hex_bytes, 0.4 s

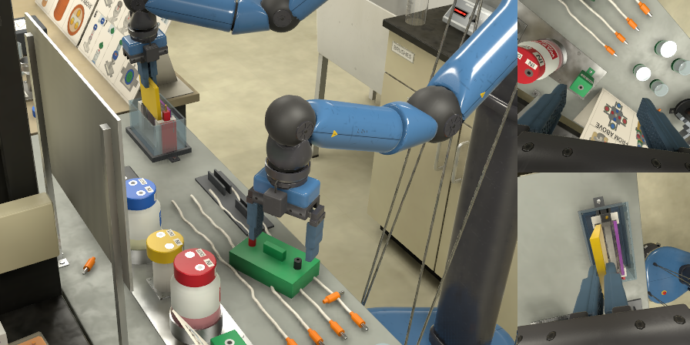R -241 899 1777, 3 99 12, 87 -9 49, 9. L 62 815 1051, 0 100 0, 86 0 -51, 94. Base. Camera 1085, 1 55 84, 100 -3 0

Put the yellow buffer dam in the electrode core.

84E83B9858DC7187F9FFA800800800800800800000800800800
